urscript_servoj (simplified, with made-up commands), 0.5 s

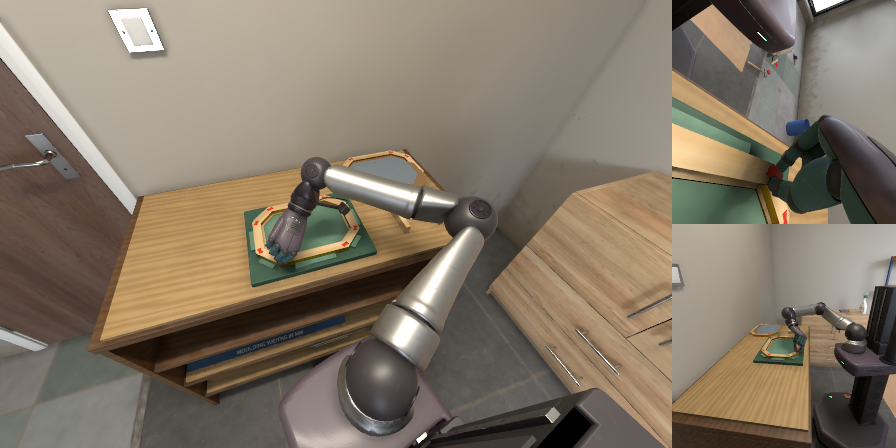R joints 67 75 99 105 -28 81 -120, 417 49 64, 28 43 -86, -84 55 0, 0, tips 15 37 124, 16 57 125, 7 45 63, -10 43 56, -22 42 51. Torso joints 536. Base. Camera 11 113 602, 59 -34 -73, -49 -87 0
servoj([1.1728, 1.3067, 1.7261, 1.8274, -0.4907, 1.4149, -2.0863])
rq_move(255)
set_thumb([0.015, 0.037, 0.124])
set_index([0.016, 0.057, 0.125])
set_middle([0.007, 0.045, 0.063])
set_ring([-0.010, 0.043, 0.056])
set_little([-0.022, 0.042, 0.051])
set_torso([0.536])
set_base([0.000, 0.000, 0.0000])

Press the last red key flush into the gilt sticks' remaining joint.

servoj([1.1720, 1.3072, 1.7249, 1.8277, -0.4917, 1.4139, -2.0866])
rq_move(242)
set_thumb([0.015, 0.033, 0.124])
set_index([0.015, 0.061, 0.125])
set_middle([0.007, 0.044, 0.068])
set_ring([-0.010, 0.042, 0.058])
set_little([-0.022, 0.041, 0.055])
